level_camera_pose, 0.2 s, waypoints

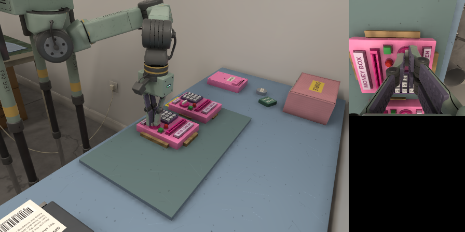R -33 390 618, 0 100 1, -84 0 55, 5. Base. Camera 451, 3 52 85, 100 -6 0
R492597404500600501416500555005 B500500500

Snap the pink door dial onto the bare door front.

R492597404500600501416499555000
